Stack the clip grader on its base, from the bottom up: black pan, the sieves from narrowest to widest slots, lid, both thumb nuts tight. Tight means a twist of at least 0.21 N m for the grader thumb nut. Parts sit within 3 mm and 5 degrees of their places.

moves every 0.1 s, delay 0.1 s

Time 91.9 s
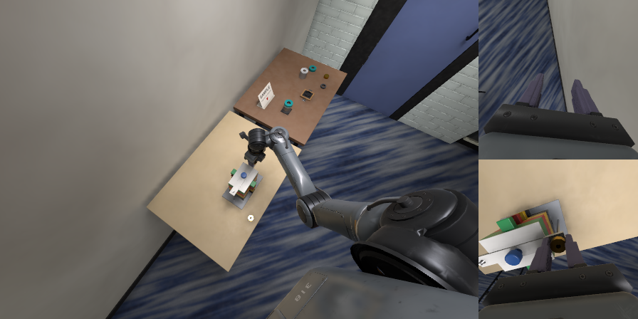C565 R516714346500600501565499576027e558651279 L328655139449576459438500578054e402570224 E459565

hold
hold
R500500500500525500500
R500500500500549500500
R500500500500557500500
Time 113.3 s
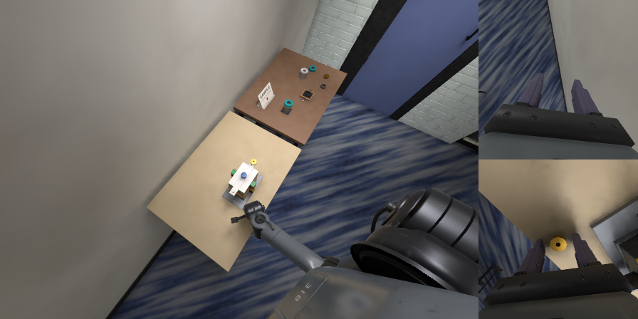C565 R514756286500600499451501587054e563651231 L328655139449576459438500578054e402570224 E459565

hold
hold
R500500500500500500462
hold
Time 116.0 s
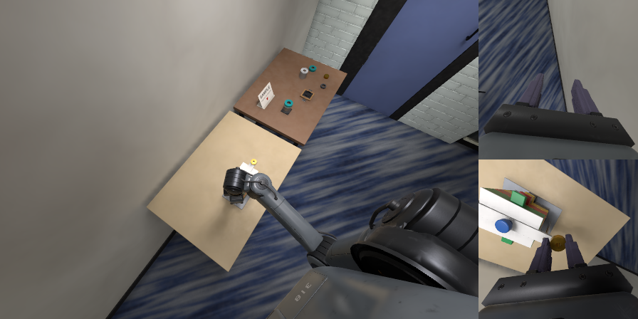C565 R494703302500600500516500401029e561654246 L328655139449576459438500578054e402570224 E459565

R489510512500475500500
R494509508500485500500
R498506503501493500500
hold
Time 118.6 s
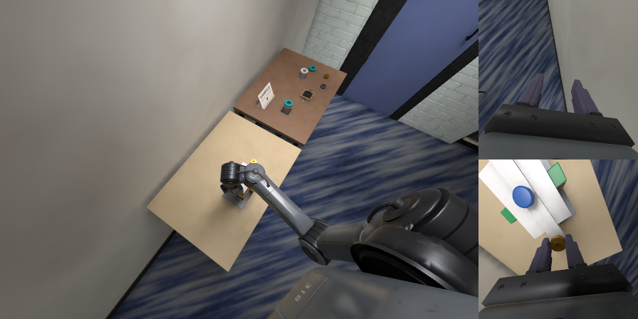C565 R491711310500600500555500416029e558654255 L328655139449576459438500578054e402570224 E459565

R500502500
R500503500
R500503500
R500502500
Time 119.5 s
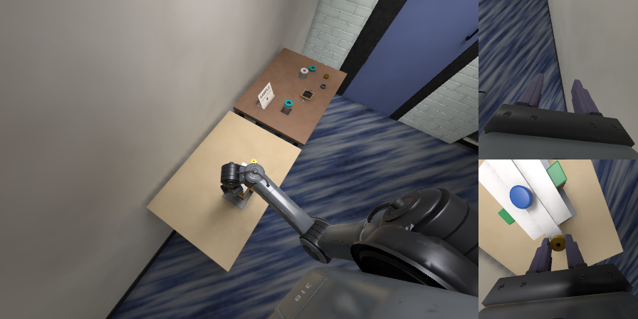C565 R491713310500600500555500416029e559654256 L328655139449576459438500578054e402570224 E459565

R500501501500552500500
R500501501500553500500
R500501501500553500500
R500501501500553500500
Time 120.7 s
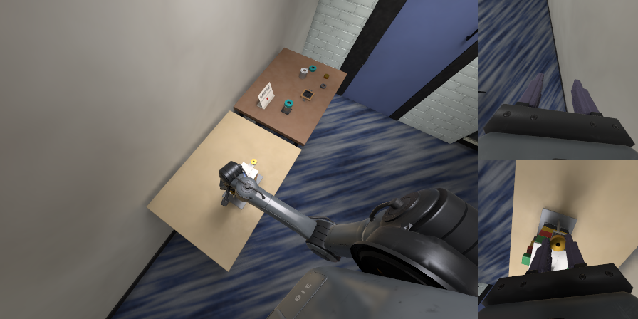C565 R492713310501600498402501520029e563655257 L328655139449576459438500578054e402570224 E459565

R501501500500552499500
R501501500500552499500
R501500500500552499500
R501500500500552499500
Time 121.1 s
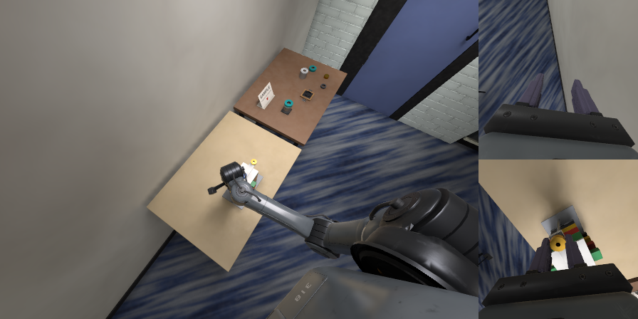C565 R492713310500600498447501585029e562655259 L328655139449576459438500578054e402570224 E459565

R501500499500552499500e496500504
R501500499500550499500
R501500499500539499500
R501501500500525500511
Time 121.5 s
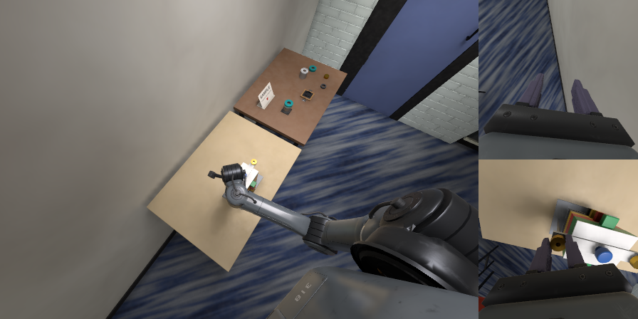C565 R492713310499600499523501597029e561654261 L328655139449576459438500578054e402570224 E459565

R501501500500512500500
hold
hold
hold
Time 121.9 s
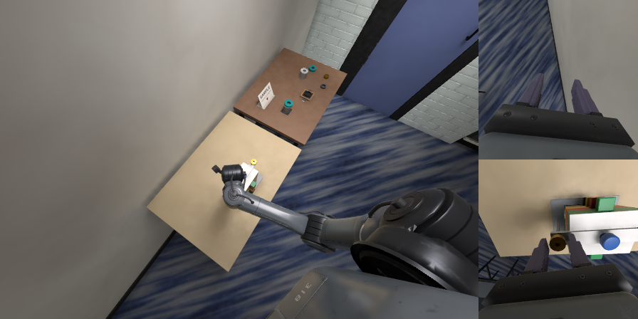C565 R492713310499600499545501589040e559654262 L328655139449576460438500578054e402570224 E459565

hold
R499499500
R499499500500496500500
R500500500500476500500
R501500500500454500500
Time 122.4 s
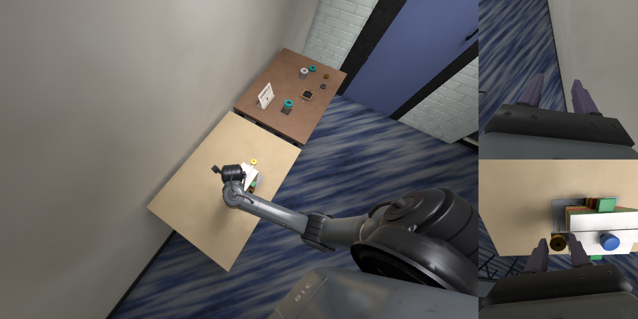C565 R492713310499600499543501590040e559654262 L328655139449576459438500578054e402570224 E459565

R501500500500444500500
R500500500499442501500
R499500500499442501500
R500500499500443500500
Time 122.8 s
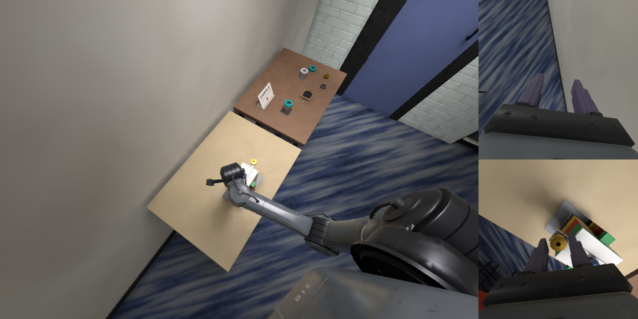C565 R492713310500600499476501597040e562655259 L328655139449576460438500578054e402570224 E459565

R500500500500443500500
R500500501500443501500
R500500500500443501500
R500500499500443500500
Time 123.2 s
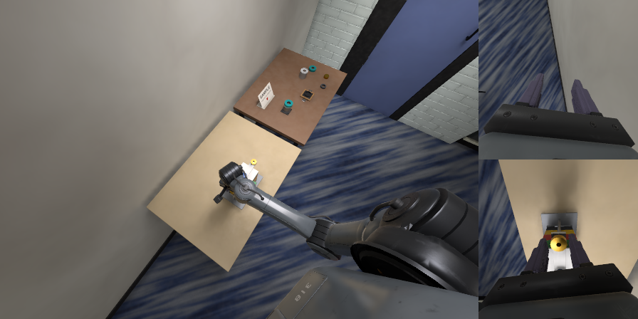C565 R492713310501600499406501533040e564655257 L328655139449576460438500578054e402570224 E459565

R500500500500443500500
R500499500499442500500
R500500500499443500500
R499500501500443501500
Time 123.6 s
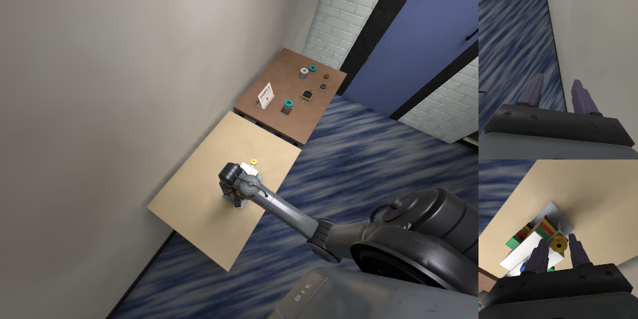C565 R492713309502600500415501447040e564655256 L328655139449576460438500578054e402570224 E459565

R500500501500443501500
R500500500500443500500
R499500500500443500500
R500500500500443500500
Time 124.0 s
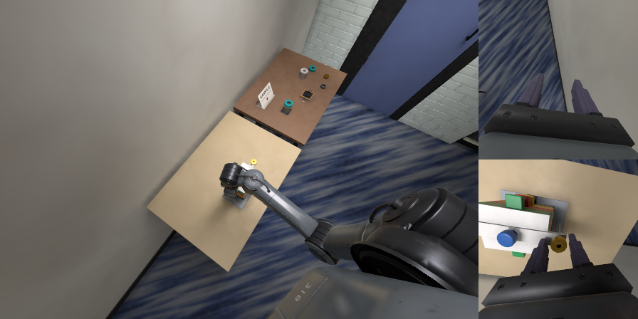C565 R492713310501600501487501401040e562655256 L328655139449576459438500578054e402570224 E459565

R500500500500442500500
R500500500500442500500
R499500500500443500500
R500500500500443500500
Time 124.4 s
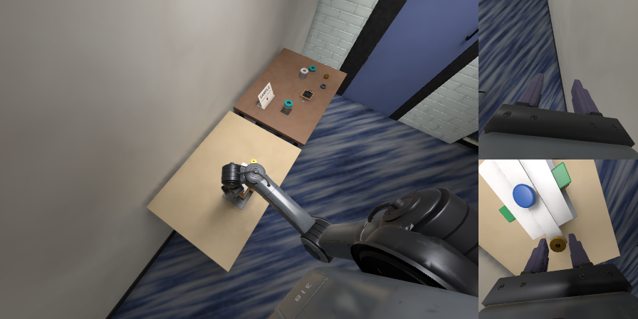C565 R492713310500600501569501427040e559654257 L328655139449576459438500578054e402570224 E459565

R500500500500443500500
R500500500500443500500e490499502
R500500500500443500500e494500498
R500500499500443499500e497500497
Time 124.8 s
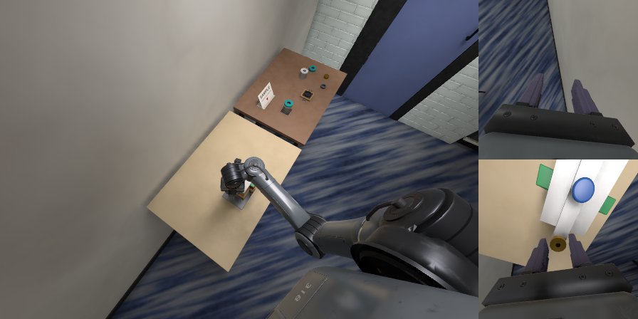C565 R492713310499600501600501496040e555654259 L328655139449576460438500578054e402570224 E459565

R499500500500442500500e497499498
R499500500500442500500e497499498
R500500500500442500500e496499500
R500500500500445500500e495499501
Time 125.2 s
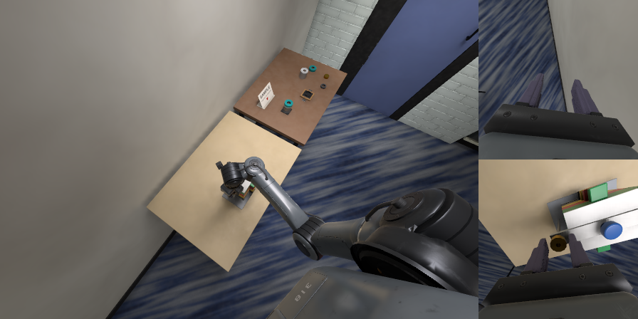C565 R492713310499600499566501575040e553654258 L328655139449576459438500578054e402570224 E459565

R500500500500458500500
R501500500500474500460
R500500500500488500500
hold
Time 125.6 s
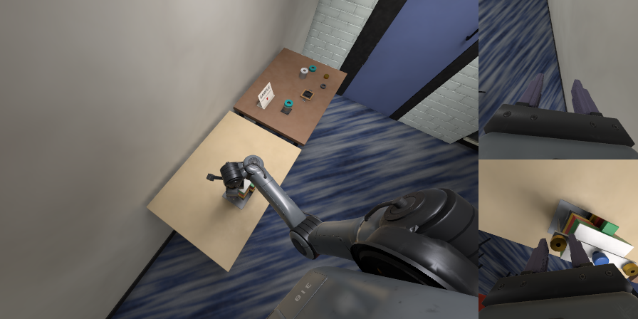C565 R492713310499600499501501600040e551654259 L328655139449576460438500578054e402570224 E459565

hold
hold
hold
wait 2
R500500500499524500500
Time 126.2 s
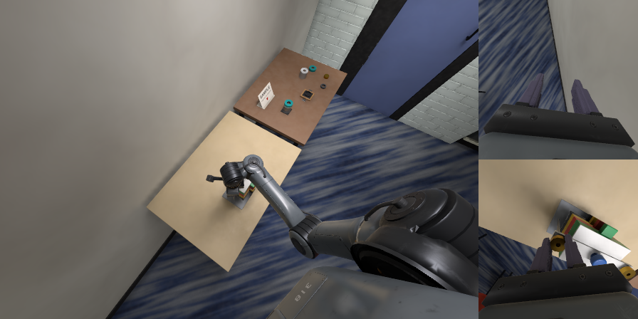C565 R492713310500600499494501600027e551653260 L328655139449576460438500578054e402570224 E459565

R500500500500549500500
R500500500500557500500
R500500500500558500500
R500500500500558500500
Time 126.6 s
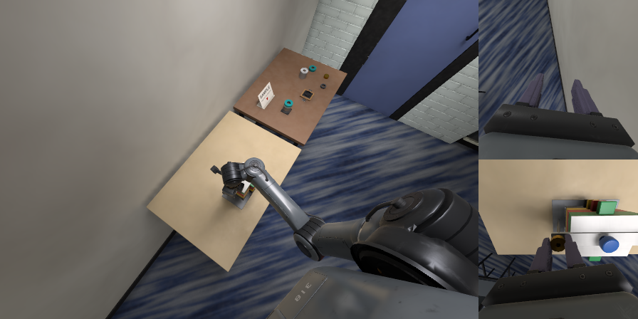C565 R492713310499600499551501586027e555654258 L328655139449576459438500578054e402570224 E459565

R500500500500558500500
R500500500500558500500
R500500501500557500500
R500500501500557500500
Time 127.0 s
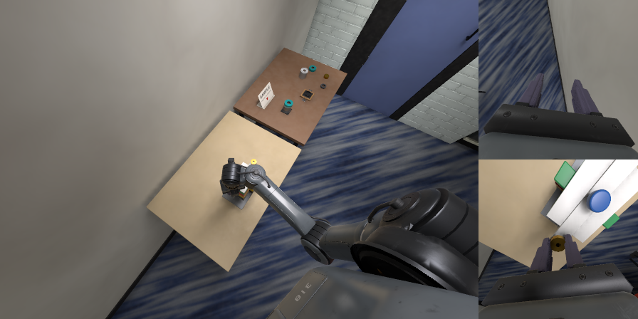C565 R492713310499600500599501514027e560655256 L328655139449576459438500578054e402570224 E459565

R500500501500557500500
R500500501500557500500
R500500501500558500500
R501500501500557500500
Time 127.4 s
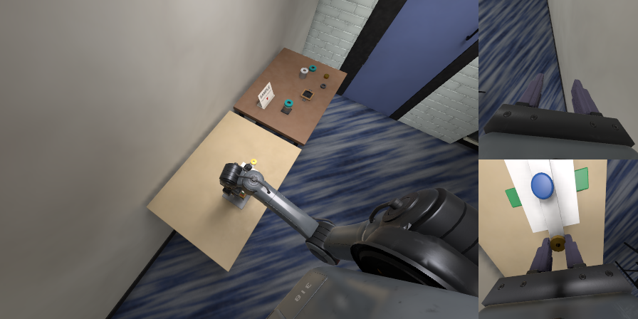C565 R492713310500600501574501433027e564655255 L328655139449576459438500578054e402570224 E459565

R501500500500557500500
R501500500500558499500
R501500500500558500500
R501500500500557500500
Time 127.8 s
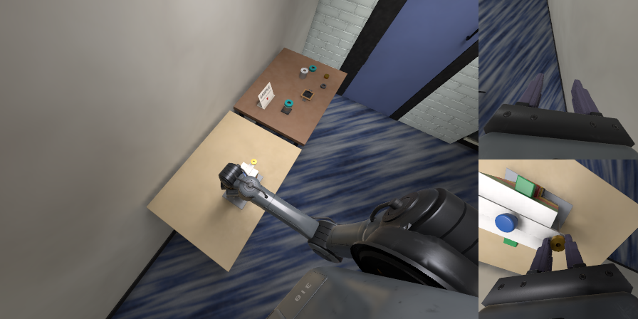C565 R492713310501600501495501400027e565655257 L328655139449576459438500578054e402570224 E459565

R501500500500557499500e495499509
R501500500500557500500
R501500500500558500500
R501500500499558499500
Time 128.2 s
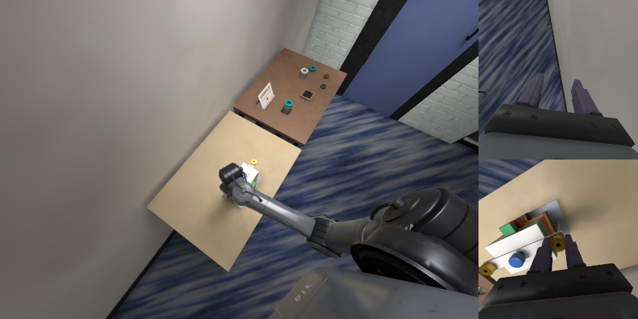C565 R492713310501600500426501432027e564655259 L328655139449576459438500578054e402570224 E459565

R501500500499557500500
R501500500500557500500
R500500500500557499500
R500500500500558500500
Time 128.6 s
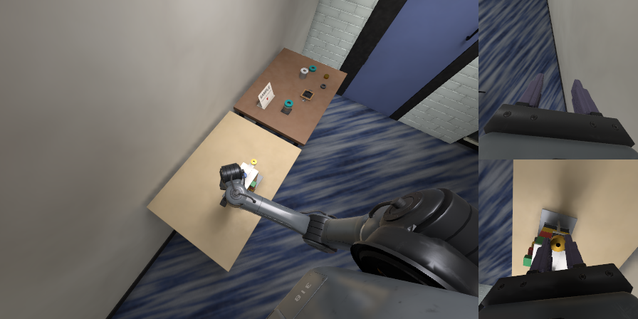C565 R492713310501600499403501525027e560654262 L328655139449576459438500578054e402570224 E459565

R500500500500558500500e493500505
R500500500500557500500e498500501
R500500500500557500500e500500498
R500500500500558500500e500500498
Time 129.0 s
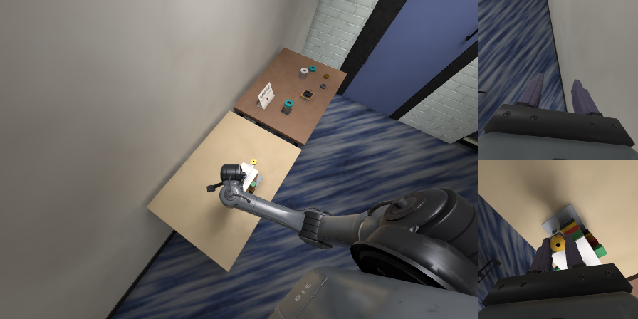C565 R492713310500600499449501586027e557654264 L328655139449576459438500578054e402570224 E459565

R500500500500555500500e500500499
R500500500500542500500e500500499
R500500500500526500513
R500500500500513500500
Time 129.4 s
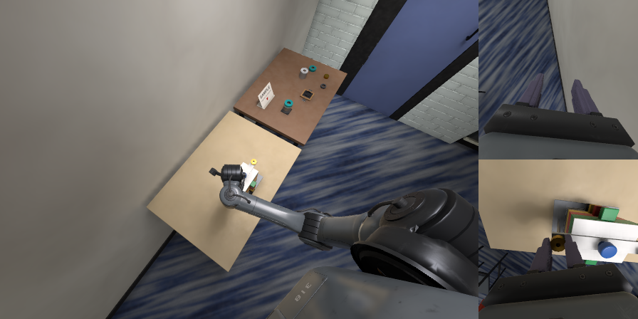C565 R492713310499600499529501596027e557654263 L328655139449576459438500578054e402570224 E459565

hold
hold
hold
hold
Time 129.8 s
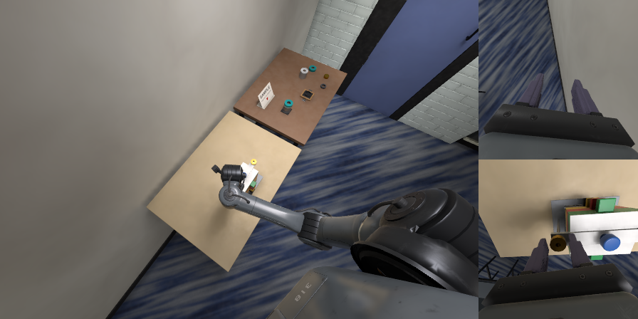C565 R492713310499600499545501589040e557654264 L328655139449576460438500578054e402570224 E459565

hold
hold
R500500500500475500500
R500500500500451500500
R501500500500443500500
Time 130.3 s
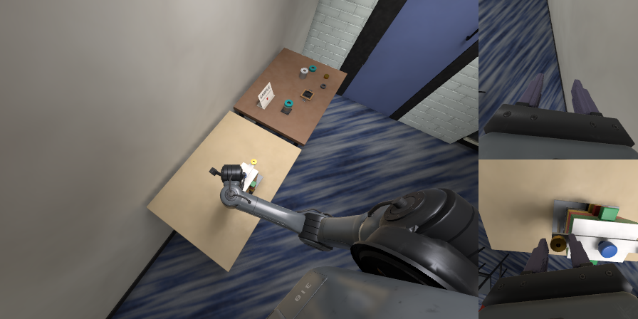C565 R491713310499600499520501598040e558654263 L328655139449576460438500578054e402570224 E459565

R501500500500442500500
R500500500500443500500
R500500500500443500500
R500500500499443501500
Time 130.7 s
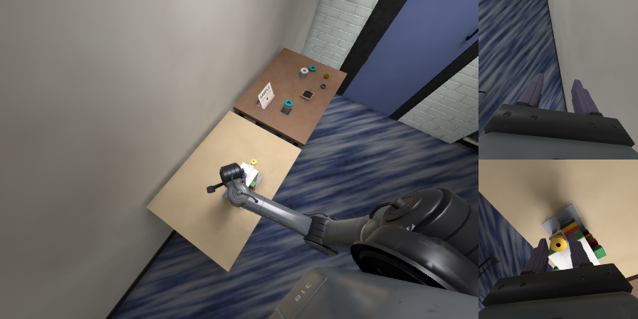C565 R492713310501600499437501578040e562654261 L328655139449576460438500578054e402570224 E459565

R501500500499443501500
R500500500500443500500
R500500500500443500500
R500500500500443501500
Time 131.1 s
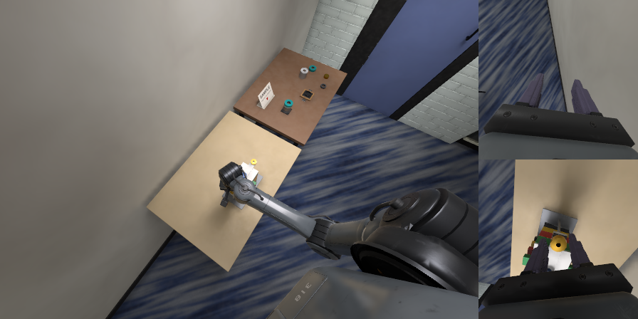C565 R492713310502600499400502500040e564655258 L328655139449576459438500578054e402570224 E459565

R500500500500443501500
R500500500500443500500
R499499500500443500500
R500500500500443500500
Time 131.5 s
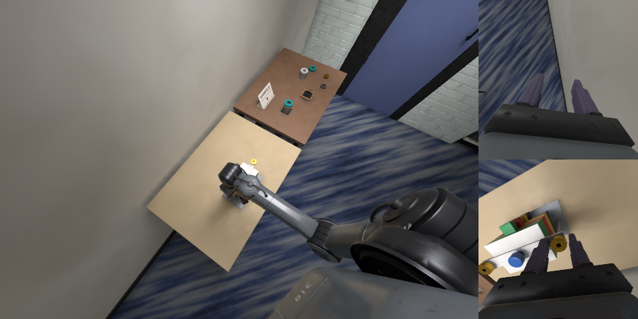C565 R492713310501600500437501423040e564655256 L328655139449576460438500578054e402570224 E459565

R500500500500443500500
R500500500500442500500
R500500501499442500500
R500500501499443500500
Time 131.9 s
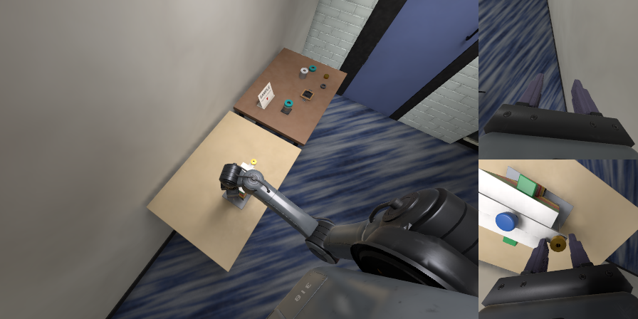C565 R492713310501600501509501400040e563655256 L328655139449576459438500578054e402570224 E459565

R499500500500443500500
R500500499500443500500
R500500500500443500500
R499500500500443500500
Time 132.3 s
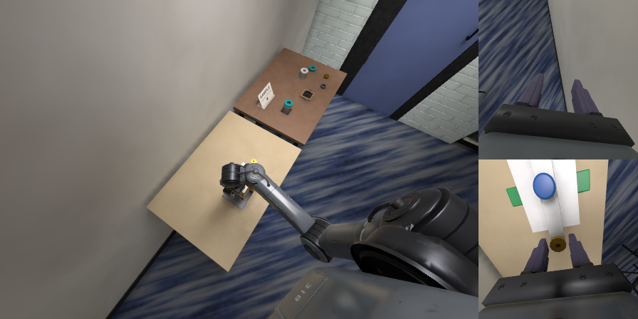C565 R492713310500600501589501454040e559655257 L328655139449576459438500578054e402570224 E459565

R500500500499443500500
R500500500499443500500e489498503
R500500500500443500500e495499501
R500500499500442500500e498500499
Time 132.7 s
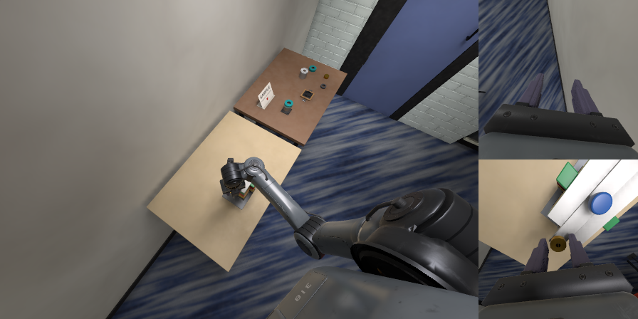C565 R492713310499600500592501539040e555654259 L328655139449576460438500578054e402570224 E459565

R500500499500442500500e497500498
R500500500500443501500e495499500
R500500501500445500500e495499501
R500500500500458500500
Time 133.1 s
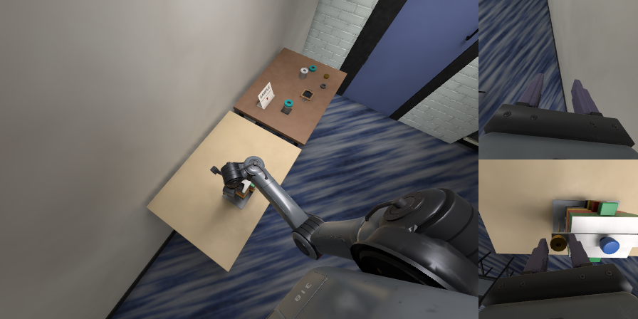C565 R492713310499600499538501592040e553654259 L328655139449576459438500578054e402570224 E459565

R500500499499474500460
R500500500500488500500e499499500
R499500500500497500500
hold
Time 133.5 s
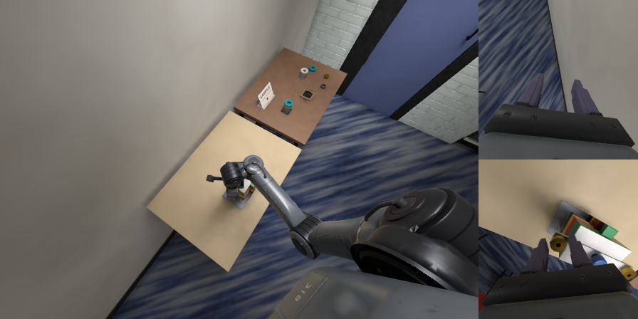C565 R491713310499600499494501600040e551654259 L328655139449576459438500578054e402570224 E459565

hold
hold
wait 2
R500500500500524500500
R500500500500549500500
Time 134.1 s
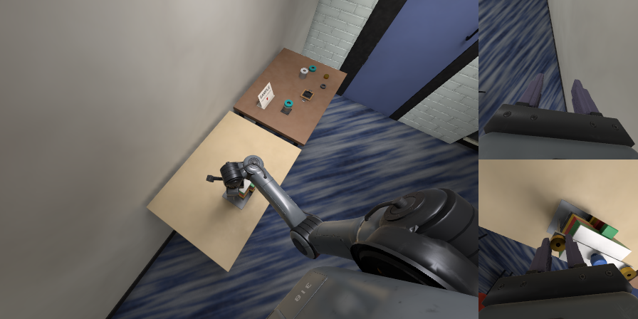C565 R492713310499600499494501600029e552654259 L328655139449576460438500578054e402570224 E459565

R500500500500557500500
R500500500500558500500
R500500500500558500500
R500500500500558500500
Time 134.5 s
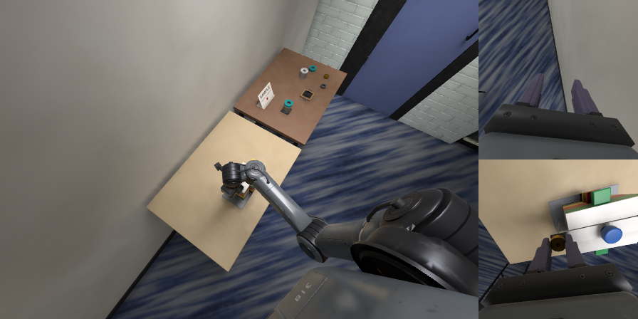C565 R492713310499600500569501573029e557654257 L328655139449576459438500578054e402570224 E459565

R500500500500557500500
R500500501500557500500
R500500501500558500500
R500500501500558500500
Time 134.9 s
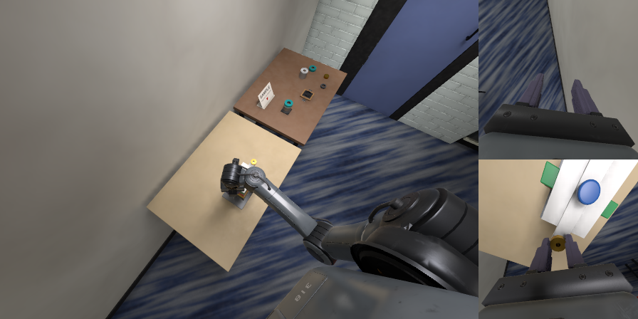C565 R492713310499600501600501493029e562655255 L328655139449576459438500578054e402570224 E459565

R500500501500557500500
R500500501500557500500
R501500501500557500500
R501500500500558500500
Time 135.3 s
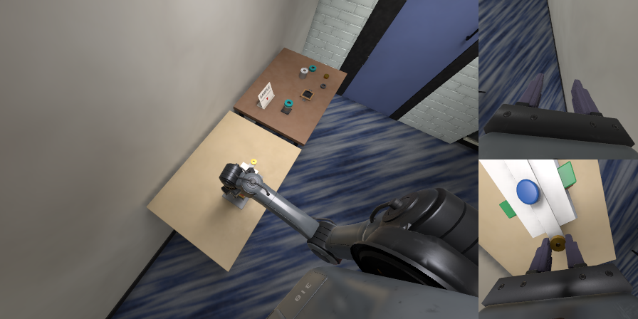C565 R492713310500600501566501425029e565655256 L328655139449576459438500578054e402570224 E459565

R501500500499558500500
R501500500499557500500
R501500500500557499500
R501500500500557499500
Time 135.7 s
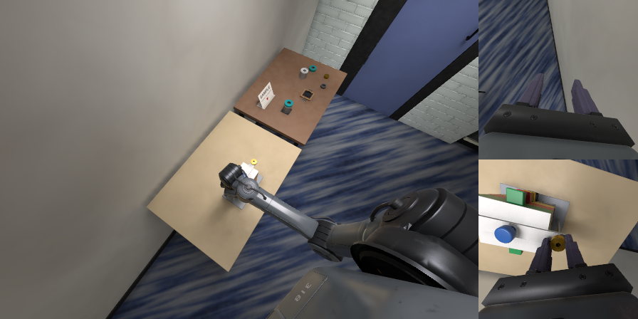C565 R492713310500600501483501401029e565655257 L328655139449576459438500578054e402570224 E459565

R501500500500557500500
R501500500500557500500e492499509
R501500500499557500500
R501500500499558500500
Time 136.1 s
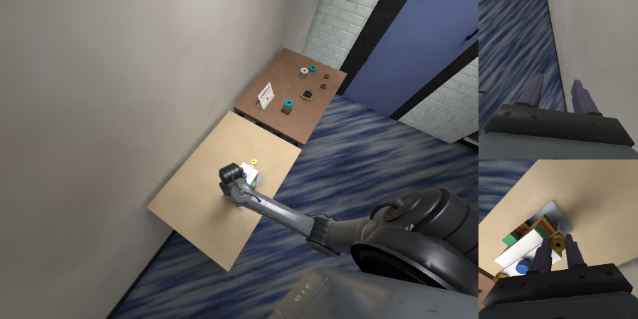C565 R492713310501600500408501460029e563654260 L328655139449576459438500578054e402570224 E459565

R501500500500558499500
R500500500500558499500
R500500499500557500500
R500500499500557500500e496500502
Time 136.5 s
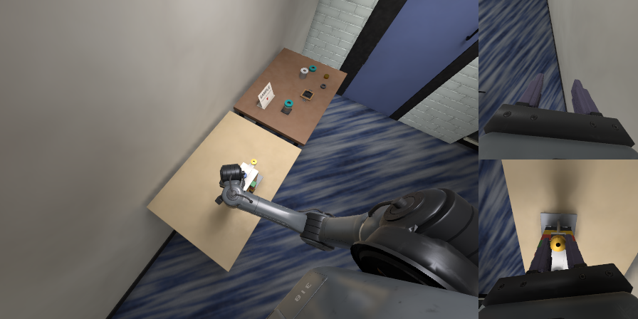C565 R492714310500600499411501546029e558654264 L328655139449576459438500578054e402570224 E459565

R500500500500557500500e500500498
R500500500499557500500e500500497
R500500500500557500500e500500497
R500500500500555500500e500500498
